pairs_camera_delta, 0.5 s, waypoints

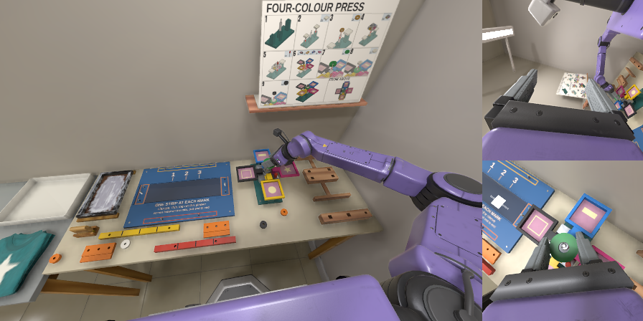R 124 1 726, -45 27 85, 62 -59 51, 51. L -274 33 111, 94 -34 3, 20 62 76, 94. Base. Head -8 49. Camera 1540, 0 -66 -75

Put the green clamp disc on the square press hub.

R: position x=-3 y=+20 z=+25 grip=-10 | L: position x=+0 y=+0 z=+0 | base forward=+0 left=+0 turn_left=+0.0
